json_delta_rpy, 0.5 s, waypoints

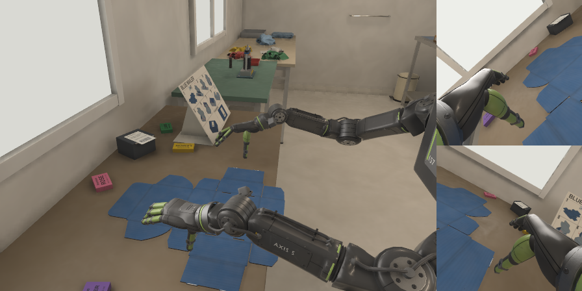R 680 -293 875, 35 25 -90, 93 1 37, 96, tips 15 -12 123, 21 106 124, 4 106 125, -13 107 122, -28 104 102. L 752 222 904, 43 -14 -89, -85 28 -45, 96, tips 15 12 123, 21 -106 124, 4 -106 125, -13 -107 122, -28 -104 102. Base. Camera 530 797 1435, 16 -88 -44, -98 -18 0

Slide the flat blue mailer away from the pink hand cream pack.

{"right": {"position": {"x": 45.5, "y": 54.7, "z": 22.7}, "rotation": {"roll": -12.5, "pitch": -6.2, "yaw": 6.8}, "thumb": {"thumb_x": 0.0, "thumb_y": 0.1, "thumb_z": 0.0}, "ring": {"ring_x": 0.0, "ring_y": -0.1, "ring_z": 0.0}}, "left": {"position": {"x": 0.0, "y": 0.2, "z": 0.6}, "thumb": {"thumb_x": -0.1, "thumb_y": 0.0, "thumb_z": 0.0}, "ring": {"ring_x": 0.0, "ring_y": -0.1, "ring_z": 0.0}}, "base": {"forward": -0.1, "left": 0.0, "turn_left": 0.0}}
